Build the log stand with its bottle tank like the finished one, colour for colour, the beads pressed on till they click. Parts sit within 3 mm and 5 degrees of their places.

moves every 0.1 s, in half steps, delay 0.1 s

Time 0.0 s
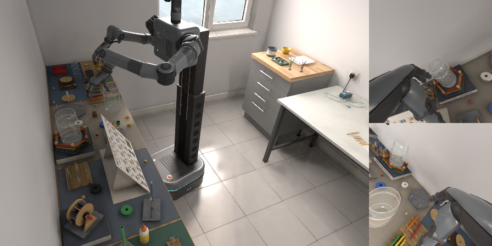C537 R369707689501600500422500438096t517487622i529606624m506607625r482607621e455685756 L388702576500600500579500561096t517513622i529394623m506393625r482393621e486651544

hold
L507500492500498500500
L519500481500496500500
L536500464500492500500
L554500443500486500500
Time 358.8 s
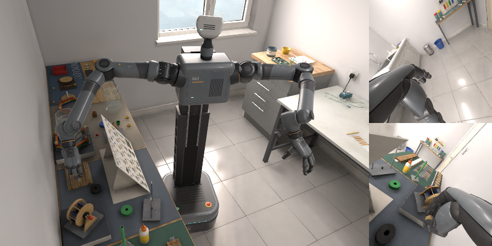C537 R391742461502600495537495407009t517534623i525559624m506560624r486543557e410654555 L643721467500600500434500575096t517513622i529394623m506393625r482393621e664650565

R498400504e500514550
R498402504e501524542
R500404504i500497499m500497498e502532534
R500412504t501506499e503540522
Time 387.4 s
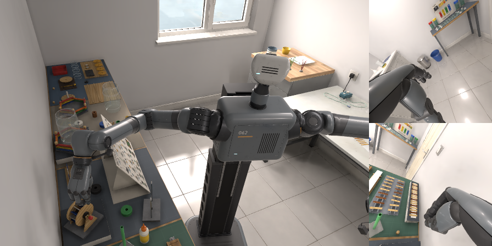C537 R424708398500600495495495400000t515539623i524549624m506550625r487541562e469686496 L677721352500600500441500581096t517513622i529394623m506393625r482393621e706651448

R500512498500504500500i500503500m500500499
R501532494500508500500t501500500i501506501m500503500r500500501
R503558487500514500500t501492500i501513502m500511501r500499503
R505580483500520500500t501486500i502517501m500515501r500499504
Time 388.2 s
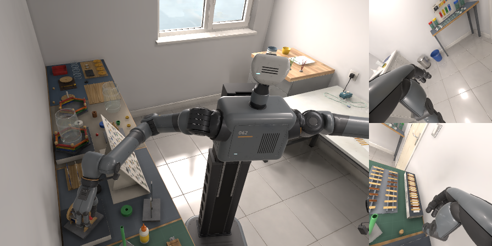C537 R425733393499600495474495404026t516525623i525568625m506567625r487540566e473694496 L677720352500600500441500581096t517513622i529394623m506393625r482393621e706651448

R503586487500516500500
R502582491500512502500
R501576494500508502500t501501500i500499500
R501572496500506500500
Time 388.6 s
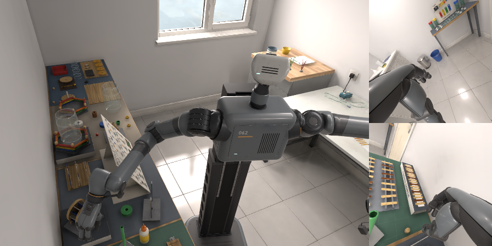C537 R426751391498600495464495407027t516525623i525568625m506568625r487540567e478702493 L677721352500600500441500581096t517513622i529394623m506393625r482393621e706651448

R502570498
R500568500
R498568502
R498564502
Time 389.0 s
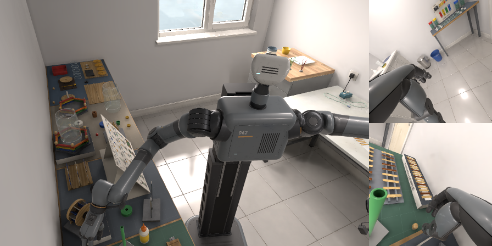C537 R426767390498600495462495408025t517526623i525567625m506568625r487540567e481708490 L677721352500600500441500581096t517513622i529394623m506393625r482393621e706651448

R500552500
R500536500
R502518500
hold
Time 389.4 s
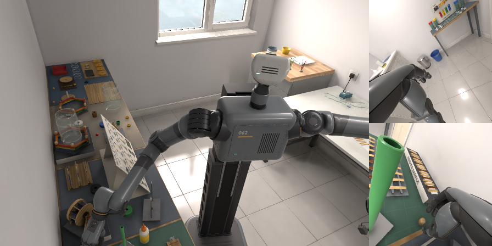C537 R426777390498600495462495408025t517526623i525567625m506568625r487540567e483711487 L677721352500600500441500581096t517513622i529394623m506393625r482393621e706651448

hold
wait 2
R498500500
R498504500500502500500
R500508498
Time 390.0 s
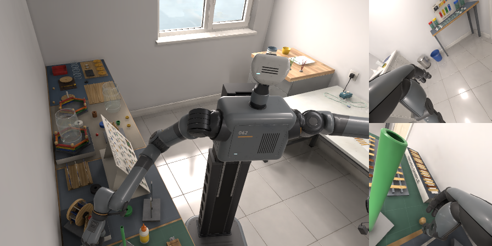C537 R426777390498600495462494408025t517526623i525567625m506568625r487540567e483711487 L677721352500600500441500581096t517513622i529394623m506393625r482393621e706651448

R499510496500504500500
R499510496
R500512498500504500500
R500512498500504502500
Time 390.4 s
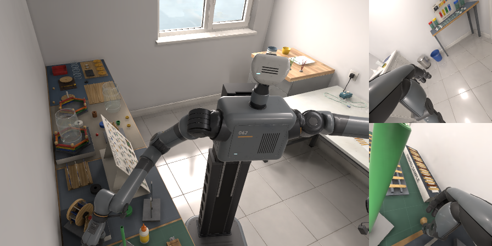C537 R426779389498600495459494409025t517526623i525567625m506568625r487540567e484713486 L677721352500600500441500581096t517513622i529394623m506393625r482393621e706651448

R500512498
R500510498500502500500
R500510498
R500512500
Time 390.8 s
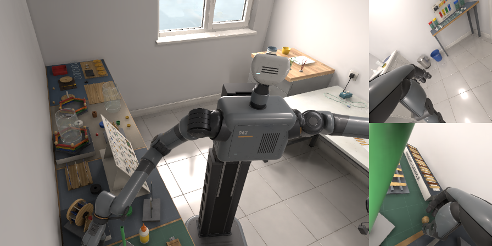C537 R425782389498600495457494410025t517526623i525567625m506568625r487540567e485714484 L677721352500600500441500581096t517513622i529394623m506393625r482393621e706651448

R500512500
R500512500
R500510500
R500510500
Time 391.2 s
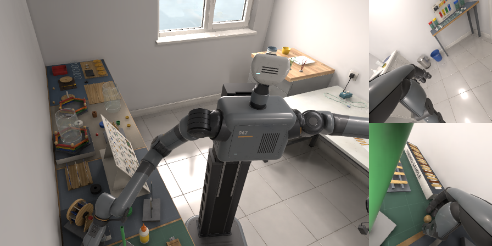C537 R425784389498600495457494410026t517526623i525567625m506568625r487540567e486715483 L677721352500600500441500581096t517513622i529394623m506393625r482393621e706651448

R500500500
hold
hold
hold
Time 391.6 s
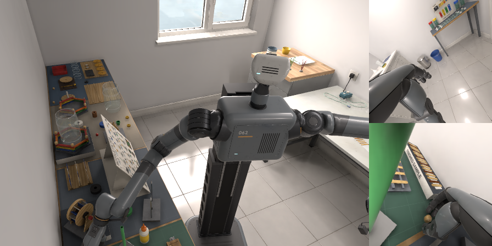C537 R425784389498600495457495410026t517526623i525567625m506568625r487540567e486715483 L677721352500600500441500581096t517513622i529394623m506393625r482393621e706651448

hold
hold
R500500502t499503500i500496500m500496500
R502500502t500504500i500495500m500495500
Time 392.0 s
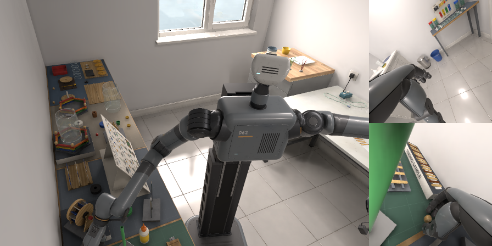C537 R425784389498600495457494410025t517526623i525567625m506568625r487540567e486715483 L677721352500600500441500581096t517513622i529394623m506393625r482393621e706651448

R502500502i500495500m500495500
Rt500504500i500496500m500495500
hold
Rt500503500i500498500
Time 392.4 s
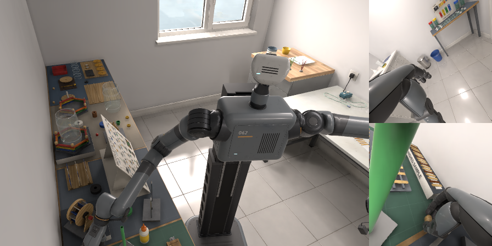C537 R426784389498600495457494410014t517531623i525561625m506561625r487540567e486715484 L677721352500600500441500581096t517513622i529394623m506393625r482393621e706651448

Ri500498499m500498499
Rt501507498i500495498m500496498r500501498
Rt500506498i500496499m500497499r500500497
Rr500500497
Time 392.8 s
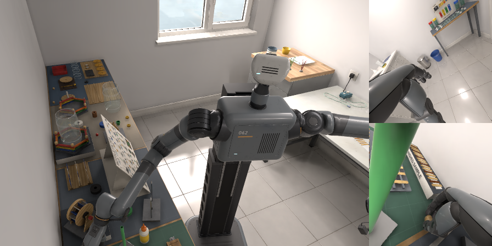C537 R426784389498600495457494410010t517533623i525559624m506558624r487541565e486715484 L677721352500600500441500581096t517513622i529394623m506393625r482393621e706651448

R500498500t501507498i500496499m500497499r500500497
R500486500i500495499r500500497
R500470500t501506499r500500497
R500450500i500496499r500500497
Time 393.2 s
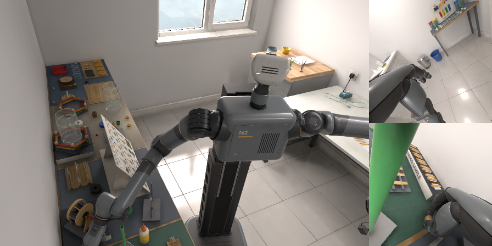C537 R426782389497600495457494410010t517533623i525559625m506558624r487540561e486715484 L677721352500600500441500581096t517513622i529394623m506393625r482393621e706651448

R502436500t501505499
R502426502500498500500i500497499r500501498
R504418499500494500500m500498499
R504412499500490500500r500501499
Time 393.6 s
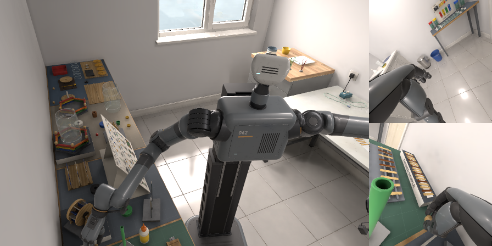C537 R426768389497600495458494409010t517533623i525559625m506558624r487541558e484711488 L677721352500600500441500581096t517513622i529394623m506393625r482393621e706651448

R506406499500486500500r500501499
R508404500500484500500t501506498i500496499m500497499r500501499
R510400500500482498500t501507498r500501499
R510402500500482498500
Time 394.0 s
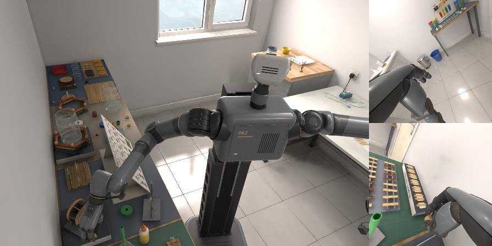C537 R428747389497600494468494405010t517533623i525559625m506558624r487542557e478703493 L677721352500600500441500581096t517513622i529394623m506393625r482393621e706651448

R510400498500482500500t500508498i500495498m500496498
R510402500500482500500
R510402500500482498500
R508404500502482498500
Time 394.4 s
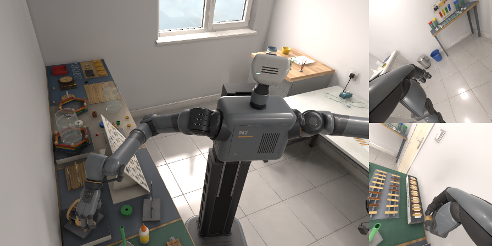C537 R430726389498600494481494402009t516533623i525558624m506558624r486543557e473694495 L677721352500600500441500581096t517513622i529394623m506393625r482393621e706651448

R508410498502484500500
R506434499500488500500
R504458499500492500500t502507498i500497499m500497499
R500480500t501506499m500498500
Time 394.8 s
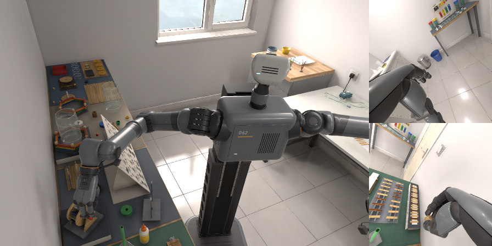C537 R431709389499600494492494400009t516533623i525558624m506558624r486543557e468688493 L677721352500600500441500581096t517513622i529394623m506393625r482393621e706651448

R500494500
Rm500497499r500500501
hold
hold
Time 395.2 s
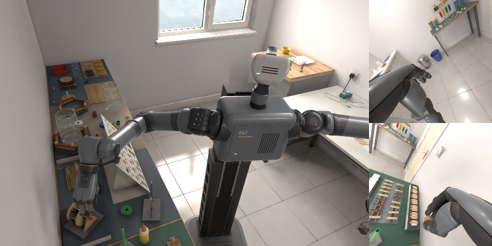C537 R431707389499600495493495400010t517533623i525559624m506558625r486543557e467687493 L677720352500600500441500581096t517513622i529394623m506393625r482393621e706651448

B497500501
B493500503
B488500505
B483500506
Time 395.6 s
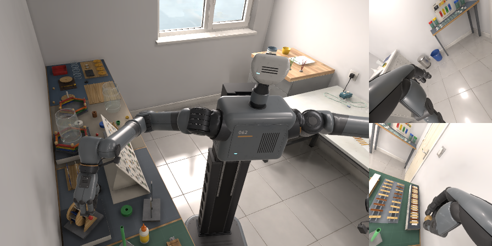C537 R432708390499600495493495400010t517533624i525559624m506558624r486543558e467687494 L678721354500600501441500581096t517513622i529394623m506393625r482393621e706651450

B477500508
B472500509
B468500511
B463500513
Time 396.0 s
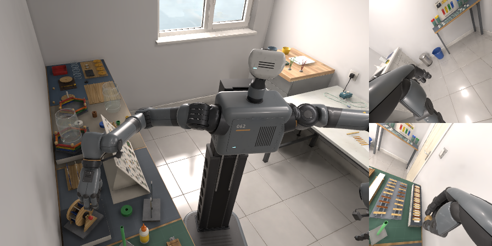C537 R433707397499600495496495400010t517533624i525559624m506558624r486543558e466687500 L680721368500600500439500579096t517513622i529394623m506393625r482393621e706651463

B459499515
B454499517
B450499518
B447499518
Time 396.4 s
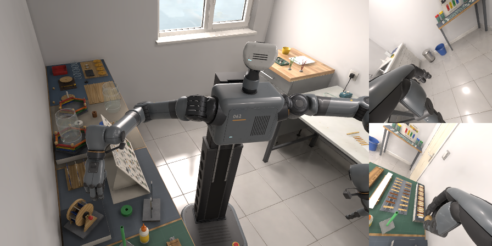C537 R435708408499600495501495400009t517533624i525559624m506558624r486543558e463687513 L683721391500600500435500576096t517513622i529394623m506393625r482393621e704651486

B444499520
B441499521
L500500502 B437499522
L500498504 B435499524
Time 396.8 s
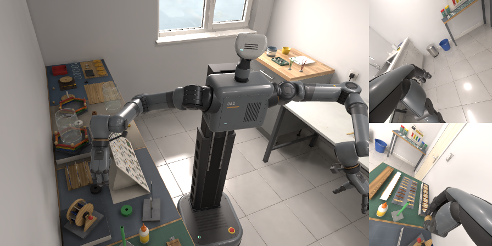C537 R436708424500600495507495400009t517533624i525559624m506558624r486543558e457687530 L684721423500600500430500572096t517513622i529394623m506393625r482393621e700651518

B433498525
B431498526
R500500500 B429498525
B427498524
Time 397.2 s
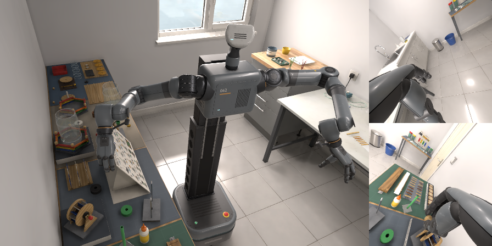C537 R436707443500600495515495401010t517533624i525559624m506558624r486543558e450687549 L684721461500600500425500566096t517513622i529394623m506393625r482393621e693650556

B426498526
B426498526
B426498526
Rt502506498i500498499 B426498527
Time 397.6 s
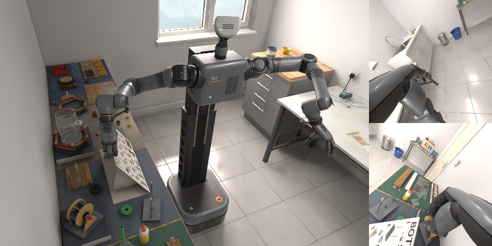C537 R435707464501600495523495403010t517533624i525559624m506558624r486543558e439687571 L680720502500600500420500560096t517513622i529394623m506393625r482393621e681650597

B427498527
B427498526
B428498525
B429498525
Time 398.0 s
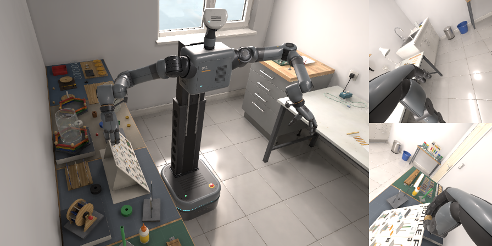C537 R432707484501600495531495405009t518533623i525560624m506558624r486543558e428687591 L674721542500600500415500553096t517513622i529394623m506393625r482393621e667650637

B430498524
Rt499505499i500496500 B433498523
B436498522
B439499521
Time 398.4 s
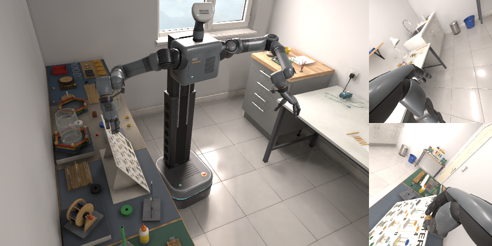C537 R427707503502600495538494408010t517533623i525559625m506558624r486543558e415687609 L664720579500600500411500546096t517513622i529394623m506393625r482393621e650650673

B442499520
B446499520
B449499520
R501500498 L501502496 B452499517
